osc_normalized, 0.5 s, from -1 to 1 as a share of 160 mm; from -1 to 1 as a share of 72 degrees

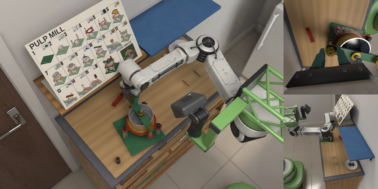R 805 182 205, 0 -1 -100, -98 -21 0, 39. Base. Camera 259 621 1359, 39 -36 -85, -67 -74 0

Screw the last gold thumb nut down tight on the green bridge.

[0.001, 0.003, -0.002, 0.003, -0.001, 0.002, 1.00, 0.000, 0.000, 0.000]
